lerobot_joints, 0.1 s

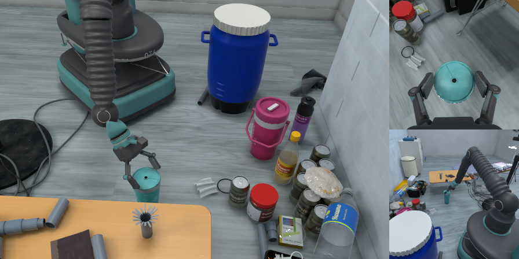R joints 36 60 92 90 28 49, 684 -322 194, 61 13 -78, 21 -98 0, 85. Torso joints 59. Camera 1256 -694 1015, -52 52 -68, 68 73 3
{"j1.pos": 36.1, "j2.pos": 59.6, "j3.pos": 92.1, "j4.pos": 89.5, "j5.pos": 27.7, "j6.pos": 49.1, "grip.pos": 88, "t1.pos": 59.4}

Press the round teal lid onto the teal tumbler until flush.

{"j1.pos": 36.1, "j2.pos": 59.7, "j3.pos": 92.0, "j4.pos": 89.5, "j5.pos": 27.6, "j6.pos": 49.1, "grip.pos": 100, "t1.pos": 59.4}
